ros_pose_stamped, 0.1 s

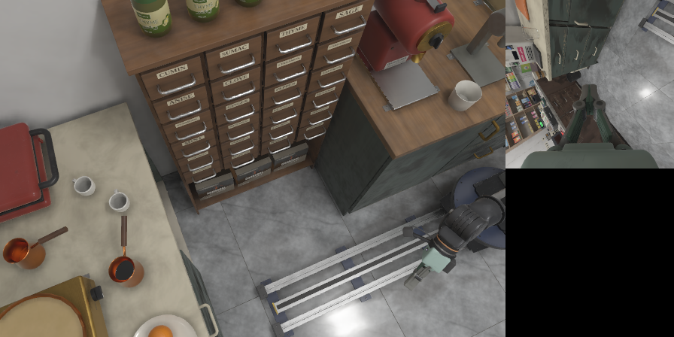R 931 148 165, 62 37 -69, -60 -35 -72, 0. Base. Camera 1388 111 1282, -14 -37 -92, -93 36 0
pose: {position: {x: 0.9305, y: 0.1480, z: 0.1646}, orientation: {x: -0.800, y: 0.455, z: -0.194, w: 0.340}}
gripper: {position: 0.0000}
base: {forward: 0.0000, left: 0.0000, turn_left: 0.000}

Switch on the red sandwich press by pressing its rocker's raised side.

pose: {position: {x: 0.9304, y: 0.1482, z: 0.1643}, orientation: {x: -0.800, y: 0.455, z: -0.194, w: 0.340}}
gripper: {position: 0.0001}
base: {forward: 0.0265, left: 0.0008, turn_left: -0.024}
